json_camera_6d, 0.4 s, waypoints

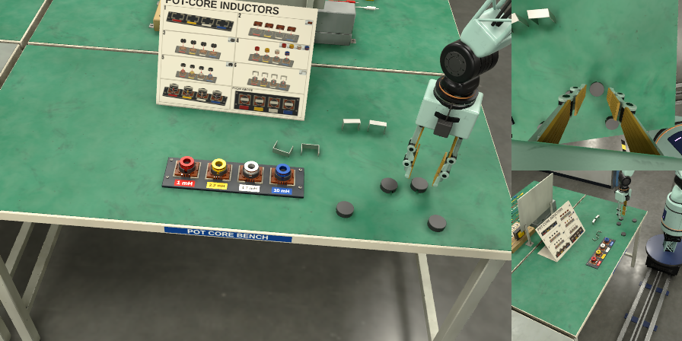R 414 2 1407, -5 69 73, 92 31 -22, 56. Base. Camera 1065, 5 -68 -73
{"arm": {"position": [0.414, 0.002, 1.407], "rotation": [0.378, -0.659, 0.650, 0.924, 0.310, -0.223], "gripper": 0.056}, "base": [0.000, 0.000, 0.000]}

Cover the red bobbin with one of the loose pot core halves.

{"arm": {"position": [0.413, 0.022, 1.428], "rotation": [0.390, -0.658, 0.644, 0.920, 0.312, -0.238], "gripper": 0.056}, "base": [0.000, 0.000, 0.000]}
